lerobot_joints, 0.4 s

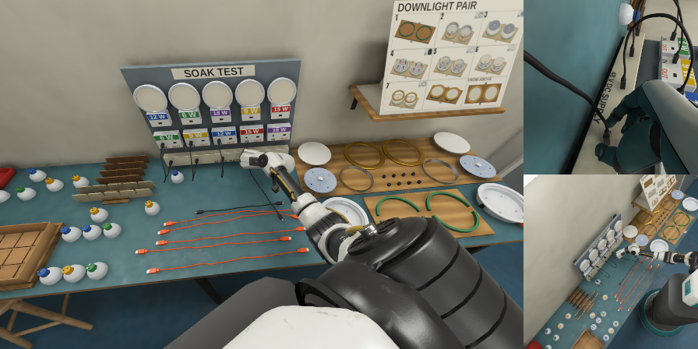R joints 17 23 73 57 -34 -105, 611 -383 51, 73 -37 -57, 49 87 5, 12, tips 15 28 124, 15 66 126, 7 44 73, -10 41 62, -21 39 59. Torso joints 438. Base. Head -36 50. Camera 55 -51 717, 52 -38 -77, -59 -81 0
{"j1.pos": 17.1, "j2.pos": 22.6, "j3.pos": 73.4, "j4.pos": 57.2, "j5.pos": -33.5, "j6.pos": -105.1, "grip.pos": 13, "thumb_x.pos": 14.7, "thumb_y.pos": 27.9, "thumb_z.pos": 124.4, "index_x.pos": 15.1, "index_y.pos": 66.3, "index_z.pos": 125.5, "middle_x.pos": 6.7, "middle_y.pos": 43.6, "middle_z.pos": 73.0, "ring_x.pos": -9.8, "ring_y.pos": 41.1, "ring_z.pos": 62.2, "little_x.pos": -21.4, "little_y.pos": 38.8, "little_z.pos": 58.7, "t1.pos": 438.3, "forward.pos": 0.0, "left.pos": 0.0, "turn_left.pos": 0.0, "pan.pos": -36.0, "tilt.pos": 49.7}

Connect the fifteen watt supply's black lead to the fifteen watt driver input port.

{"j1.pos": 17.4, "j2.pos": 22.1, "j3.pos": 73.2, "j4.pos": 55.6, "j5.pos": -32.8, "j6.pos": -104.8, "grip.pos": 12, "thumb_x.pos": 15.1, "thumb_y.pos": 27.8, "thumb_z.pos": 124.9, "index_x.pos": 14.9, "index_y.pos": 65.1, "index_z.pos": 125.5, "middle_x.pos": 5.7, "middle_y.pos": 43.7, "middle_z.pos": 74.3, "ring_x.pos": -9.8, "ring_y.pos": 41.0, "ring_z.pos": 64.7, "little_x.pos": -21.1, "little_y.pos": 38.8, "little_z.pos": 59.2, "t1.pos": 438.3, "forward.pos": -0.3, "left.pos": 0.2, "turn_left.pos": 0.0, "pan.pos": -36.0, "tilt.pos": 49.7}
